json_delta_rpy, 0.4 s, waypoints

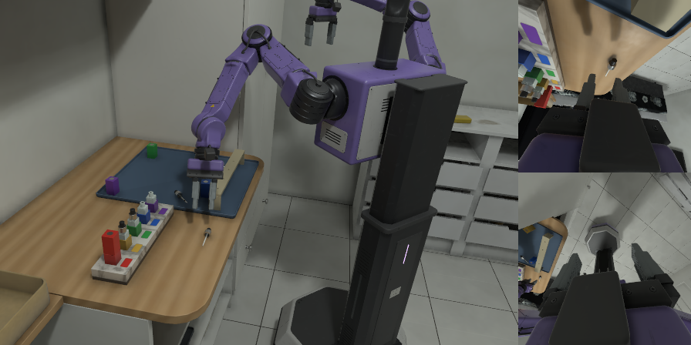R 464 -102 418, 0 0 -100, 0 -100 0, 94. L 116 542 81, -43 28 -86, -54 -84 0, 34. Base. Camera -779 986 704, 73 -51 -46, -54 -84 6

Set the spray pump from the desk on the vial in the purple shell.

{"right": {"position": {"x": 0.1, "y": 0.0, "z": -0.1}}, "left": {"position": {"x": -32.3, "y": 0.9, "z": -21.9}, "rotation": {"roll": 7.5, "pitch": 11.8, "yaw": -5.8}}}
